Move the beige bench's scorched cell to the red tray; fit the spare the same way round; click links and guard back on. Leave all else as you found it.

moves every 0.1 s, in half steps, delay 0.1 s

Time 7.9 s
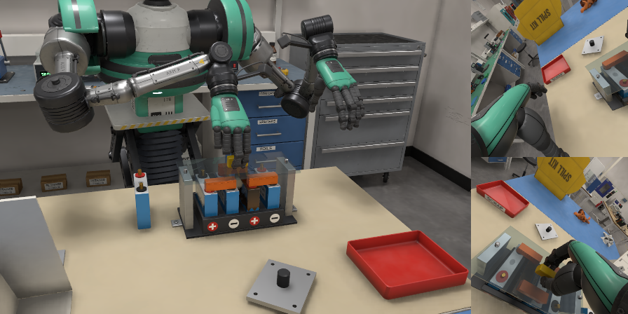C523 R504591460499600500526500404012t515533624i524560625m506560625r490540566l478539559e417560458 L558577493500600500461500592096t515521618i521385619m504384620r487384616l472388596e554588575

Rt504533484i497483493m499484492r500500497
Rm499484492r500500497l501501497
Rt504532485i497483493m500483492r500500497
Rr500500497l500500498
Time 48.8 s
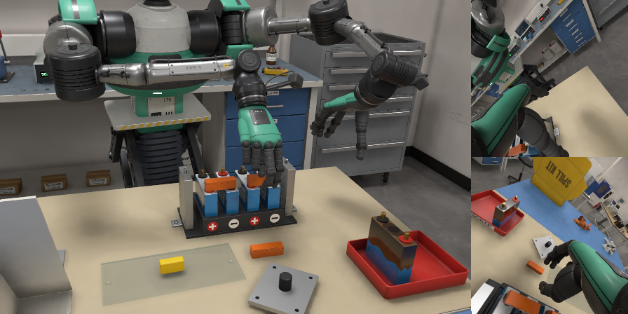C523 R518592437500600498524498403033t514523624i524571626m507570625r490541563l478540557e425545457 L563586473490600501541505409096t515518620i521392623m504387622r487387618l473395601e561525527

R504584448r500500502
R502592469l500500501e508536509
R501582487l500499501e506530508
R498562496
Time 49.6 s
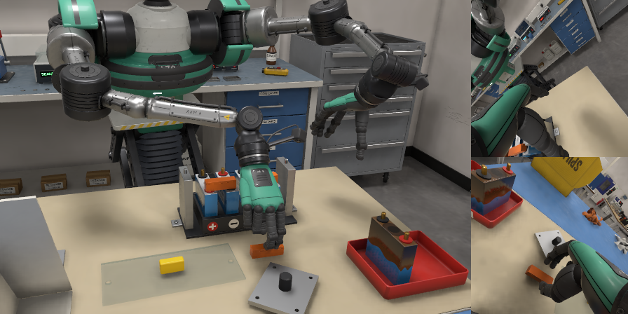C523 R518615424499600499524500403033t514522624i524571626m507570625r490541566l478539560e428554460 L563586473490600501541505409096t515518620i521392623m504387622r487387618l473395601e561525527

R498516501502502499500
R498530501t501502500i500496499m500497500
R499536503t501504500i500493499m500495500
R501530502t500504500i500494500
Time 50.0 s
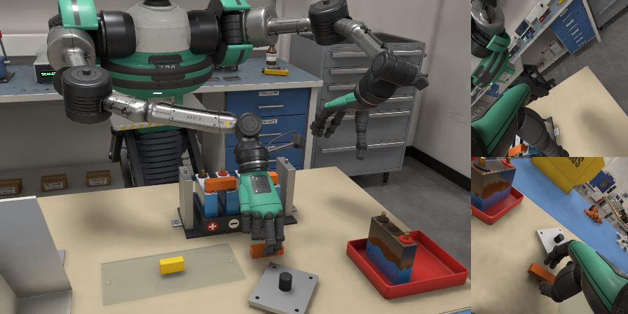C523 R518619425499600500523501403031t515523624i524569625m507569625r490541566l478539560e428556461 L563586473490600501541505409096t515518620i521392623m504387622r487387618l473395601e561525527

R500520500t500504500i500496500m500495500
Rt500503500i500496500m500495500
Rt500504500i500495500m500495500
Rt500504500m500495500
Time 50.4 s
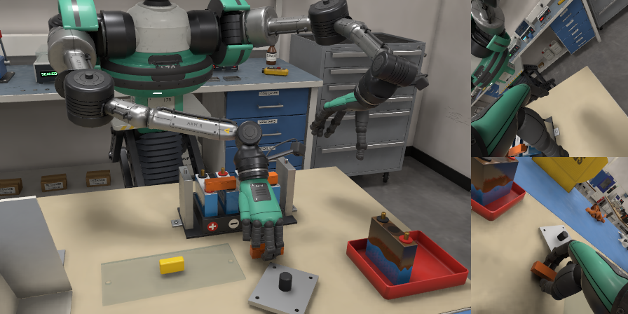C523 R518623425499600500523500403020t515528624i524563625m507562625r490541566l478539560e429558461 L563586473490600501541505409096t515518620i521392623m504387622r487387618l473395601e561525527

Rt500504500i500495500m500495500
Rt500499500i500499500m500499500
Rt501510497i499495498m499496498r500500499l500500499
R499496503t502521493i498491497m499492496r500500497l501500497
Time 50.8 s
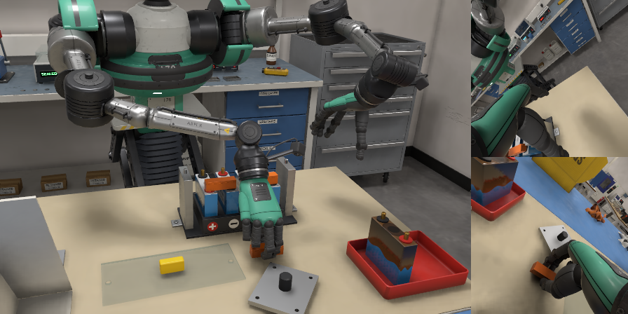C523 R518623424499600500523500403016t515529625i524560626m507560626r490541566l478539560e429558461 L563586473490600501541505409096t515518620i521392623m504387622r487387618l473395601e561525527

R499472503t503529489i497487495m499488494
R500442500t503527490r500500497l501501497
R497412503i498486495m499486494r500500497l501501497e491458484
R493398514e486448482
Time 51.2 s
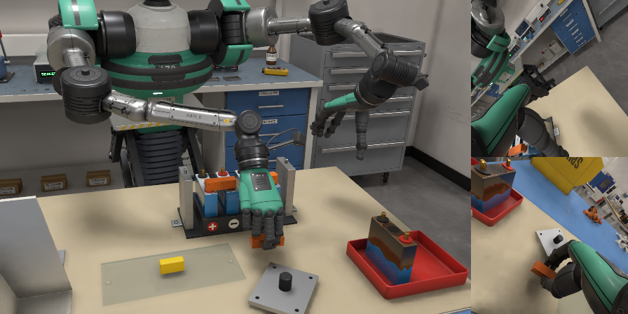C523 R518613425500600500523500403012t515532624i523559625m506559625r490541562l479540556e427554460 L563586473490600501541505409096t515518620i521392623m504387622r487387618l473395601e561525527

R484400538r500500497l500500498
R476414565500498500500
R465434585m500487493r500501497l500500498
R461446596501498502500
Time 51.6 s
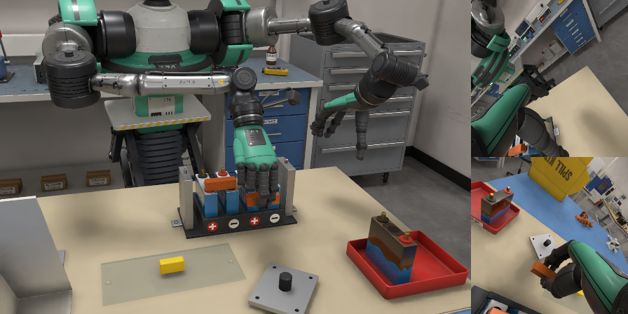C523 R515596434500600499523499403012t515532624i524559625m505559625r490541559l479540554e423548457 L563586473490600502541505409096t515518620i521392623m504387622r487387618l473395601e561525527

R460460603e479486492
R460468604501498502500t502527489r499501498l500501499e487486495
R459482605501498502500
R459498601
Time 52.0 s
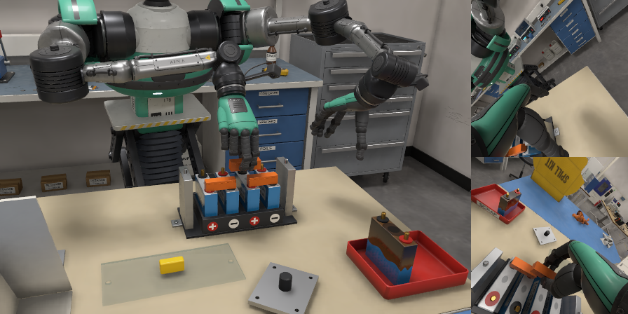C523 R507589454500600499524499403012t515532624i524559625m507559625r490542557l479540552e418545455 L563586473490600502541505409096t515518620i521392623m504387622r487387618l473395601e561525527

R471522574r500501499l500501499
R483538542
R495530518 L500500500
hold
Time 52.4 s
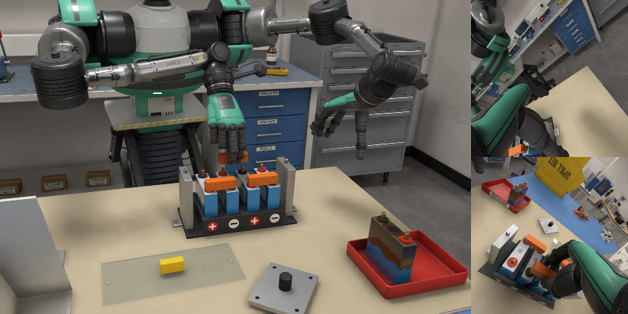C523 R501593468500600500525500403012t515532624i524559625m507559625r490543556l478542551e417548455 L563586473490600501541505409096t515518620i521392623m504387622r487387618l473395601e561525527

R500500500
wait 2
R500502500
R499504498497500499500
R499504498495502498500
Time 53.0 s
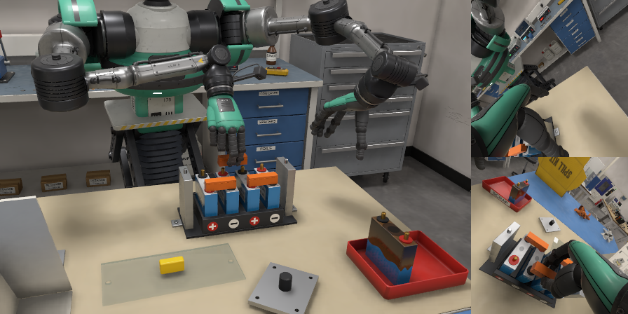C523 R501594468499600500525500403012t515532624i524559625m507559625r490543556l478542551e418549455 L563586473490600501541505409096t515518620i521392623m504387622r487387618l473395601e561525527

R500506500495502498500
R500512500
R500518500
R500522500499500498500e498502501
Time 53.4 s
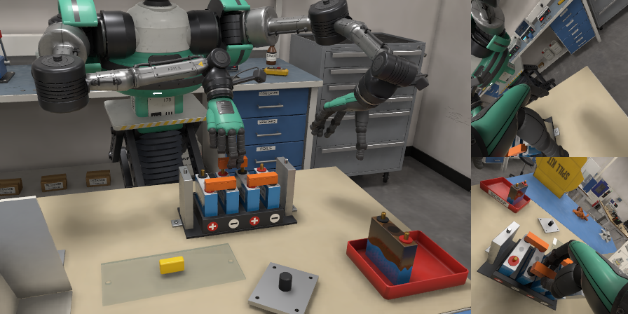C523 R501596467501600497524497403012t515532624i524559625m507559625r490543556l478542551e418550456 L563586473490600501541505409096t515518620i521392623m504387622r487387618l473395601e561525527

R500526500
R500524500
R498530501
hold
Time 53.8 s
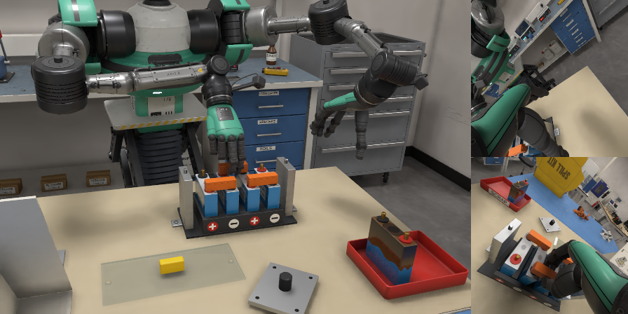C523 R502599467502600496524496403012t515532624i524558625m507559625r490543556l478542551e417550456 L563585473490600501541505409096t515518620i521392623m504387622r487387618l473395601e561525527

hold
R499518498
R498508501
R498500501
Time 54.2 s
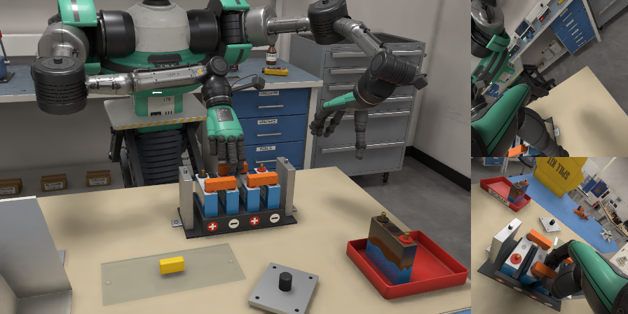C523 R502599467502600496524496403012t514532624i524558625m507559624r490543556l478542551e417551456 L563586473490600501541505409096t515518620i521392623m504387622r487387618l473395601e561525527

R500494500
R500492500
hold
hold
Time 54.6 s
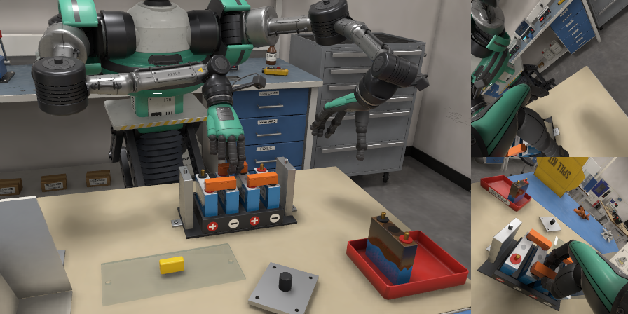C523 R502599467501600497524497403012t515532624i524559625m507559625r490543556l478542551e417550456 L563586473490600501541505409096t515518620i521392623m504387622r487387618l473395601e561525527

hold
R498496501t502521493i498490496m499490495
R498498501t501507498i499497499m500496499
Rt500499500i500501500m500501500
Rt500499500i500501500m500501500
Rt500499500i500502500m500502500
R500494500t500498500i500502500m500502500
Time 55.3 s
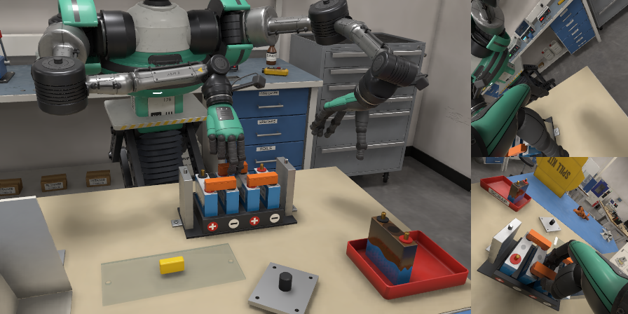C523 R502598467502600497524496403016t515530624i525560626m507561626r490543556l478542551e417550456 L563586473490600501541505409096t515518620i521392623m504387622r487387618l473395601e561525527

R500470500t500495500i500507500m500506500r500499501l500499501
R495448493t500498500i500504500m500503500r500498503
R481452460501498502500t500494500i500507500m500507500r500498506l501498505e467472488
R462472423t500497500i499505500l500500504e435476485
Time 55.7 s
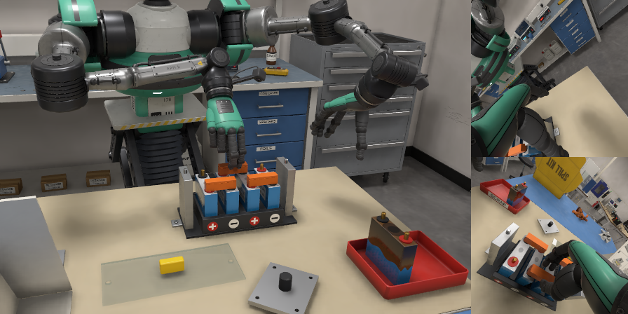C523 R501593467502600497524496403025t515526624i525566626m507566626r490542557l478541552e417548455 L563586473490600501541505409096t515518620i521392623m504387622r487387618l473395601e561525527

R450488400503498501500l501499503e416484487
R447498394r500500502l500500502e414492492
R447502394503496501500r500500502e419496498
R447504394r500500502l500500503e425496502
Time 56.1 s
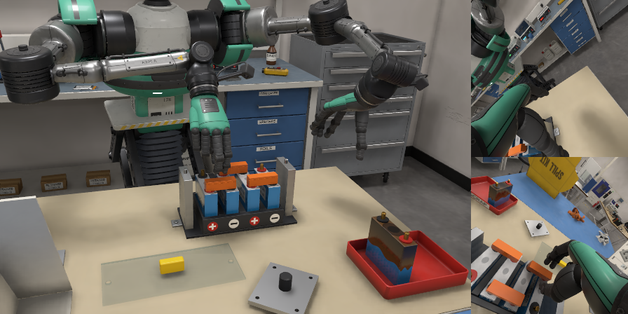C523 R492590449500600498525498403033t515523624i524571626m507570626r490540562l478540556e402545453 L563586473490600501541505409096t515518620i521392623m504387622r487387618l473395601e561525527

R448506396500496500500r500500502l500500502
R450512395500498500500r500500502
R452526399501498502500r500500502l501500501
R455546406503498501500
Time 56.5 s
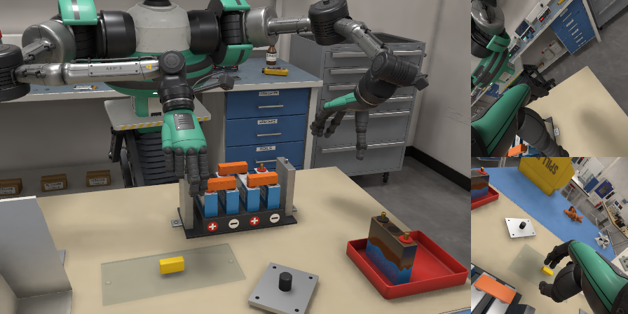C523 R482591427500600499528500404033t515523624i524571626m507570626r490540565l478540558e389545454 L563586473490600501541505409096t515518620i521392623m504387622r487387618l473395601e561525527

R464574428e477522508
R476590449e488528507
R487588475e498530505
R496570491
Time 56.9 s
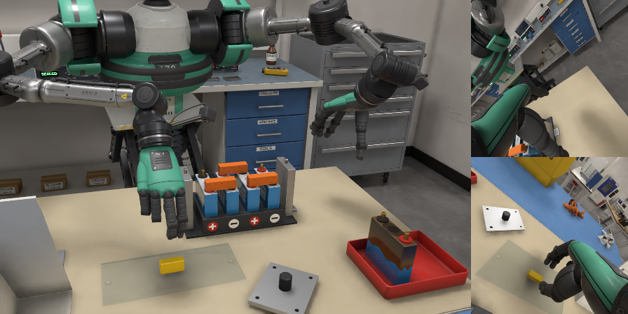C523 R474604411499600501529501404033t515523624i524571626m507570626r490540566l479539559e384549455 L563586473490600501541505409096t515518620i521392623m504387622r487387618l473395601e561525527

R502540499
R501514502
hold
hold
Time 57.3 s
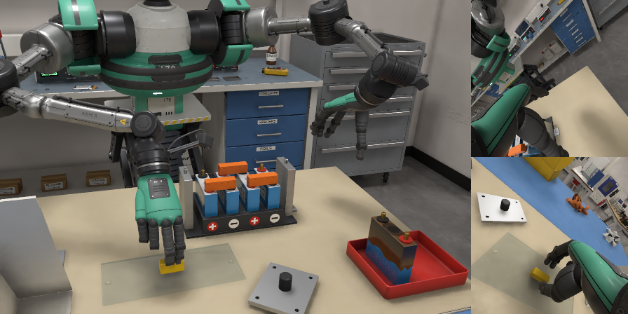C523 R474614410499600501529501404033t515523624i524571626m507570626r490540566l479539559e384552456 L563586473490600501541505409096t515518620i521392623m504387622r487387618l473395601e561525527

R501516502
R501532502t500502501i500496500m500496500
R500538500t500504501i500494500m500494500
R500532500t500505500i500494500m500494500
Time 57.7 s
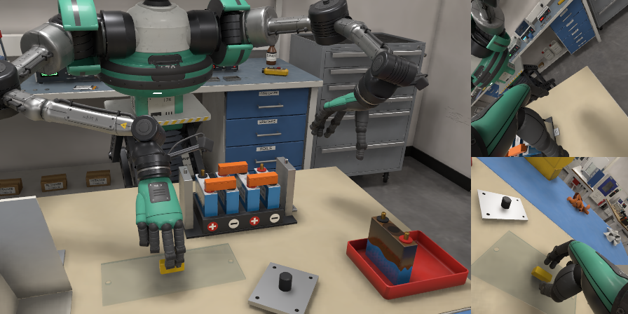C523 R474617410499600501529501404032t515523624i524570626m507570626r490540566l479539559e385554456 L563586473490600501541505409096t515518620i521392623m504387622r487387618l473395601e561525527

R501520502t500507500i500494500m500494500
Rt500506500i500494500m500494500
R500500500t500505500i500494500m500494500
Rt500506499i500493499m500499499
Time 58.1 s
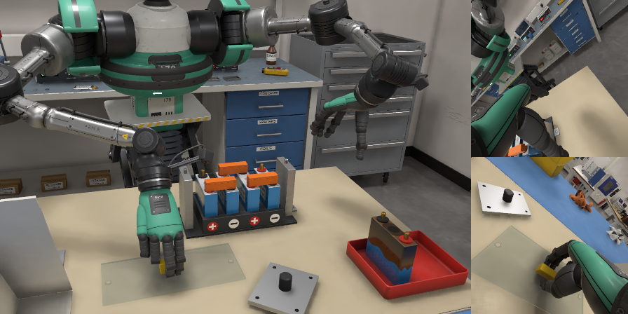C523 R474622410499600501529501404017t515530625i524562626m507562626r490540566l479539559e385556456 L563586473490600501541505409096t515518620i521392623m504387622r487387618l473395601e561525527

Rt500502499i500498499m499498499
Rt501512496i499494498m499494497r500500499l500500499
Rt502522492i498489496m499488495r500500497l500500497
Rt503529488i497485494m499486493
Rr500500497
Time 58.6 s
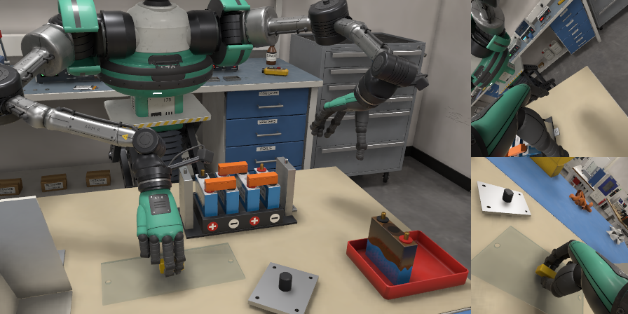C523 R474622410499600501529501404011t515533624i524559626m506559625r490540564l479540557e385556456 L563586473490600501541505409096t515518620i521392623m504387622r487387618l473395601e561525527

R500494500m499487494r500500497l501501498
R498470501l501501498
R498440501r500500497l501501498e491472495
R502408506l500500498e491460493
